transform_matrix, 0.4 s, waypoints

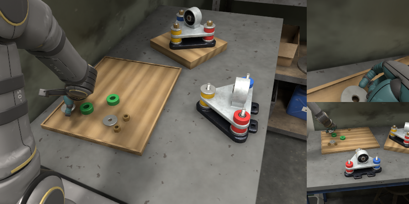R 373 237 27, -24 33 -91, 81 58 0, 24, tips 13 14 91, 14 63 91, 5 37 55. Base. Camera 12 -246 516, 66 34 -67, 41 -91 -6
matrix: -0.534 0.811 -0.237 0.373 0.742 0.585 0.328 0.237 0.405 -0.001 -0.914 0.027; gripper: 0.024; thumb: 0.013 0.014 0.091; index: 0.014 0.063 0.091; middle: 0.005 0.037 0.055
base: 0.000 0.000 0.000

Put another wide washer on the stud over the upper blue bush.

matrix: -0.309 0.941 -0.136 0.420 0.861 0.337 0.380 0.160 0.404 0.000 -0.915 0.057; gripper: 0.009; thumb: 0.013 0.019 0.089; index: 0.014 0.058 0.090; middle: 0.005 0.038 0.053
